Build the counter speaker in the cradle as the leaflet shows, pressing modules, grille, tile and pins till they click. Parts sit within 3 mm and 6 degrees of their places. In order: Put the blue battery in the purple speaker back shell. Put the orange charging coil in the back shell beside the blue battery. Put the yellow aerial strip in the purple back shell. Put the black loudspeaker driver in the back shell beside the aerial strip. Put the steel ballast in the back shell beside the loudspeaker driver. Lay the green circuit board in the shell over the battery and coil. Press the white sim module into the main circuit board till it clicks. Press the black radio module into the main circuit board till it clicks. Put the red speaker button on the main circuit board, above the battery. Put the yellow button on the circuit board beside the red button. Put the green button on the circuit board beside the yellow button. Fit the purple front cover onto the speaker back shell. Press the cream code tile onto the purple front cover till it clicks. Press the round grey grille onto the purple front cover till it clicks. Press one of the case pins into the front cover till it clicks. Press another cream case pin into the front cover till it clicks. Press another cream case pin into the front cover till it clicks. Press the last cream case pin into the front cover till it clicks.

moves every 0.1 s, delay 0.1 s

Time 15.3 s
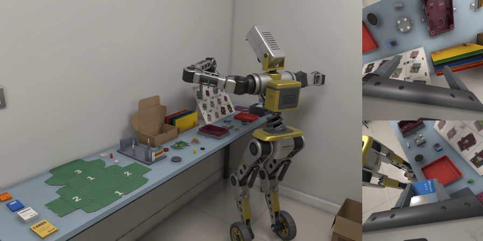C519 R659646794440571463448501586053e748600763 L552624763500600500405500469110e514579707

B496500419
B497500421
B497501424
B497501427
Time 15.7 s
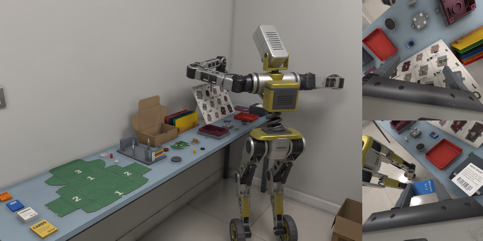C519 R684646784433571479471501596053e763600733 L574624781500600500400500493110e522579736

B497500432
B498500437
B498500443
L499500500 B498500450
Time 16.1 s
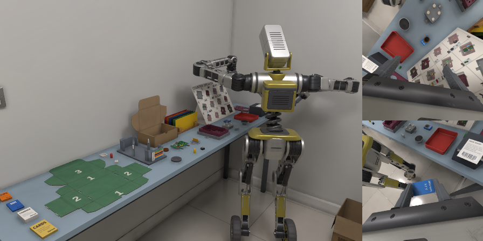C519 R704646771430571494492501600053e769600708 L596624792500600500401500515110e534579757

B498500457
B498500465
R499500501 B499500473
L499500500 B499500481
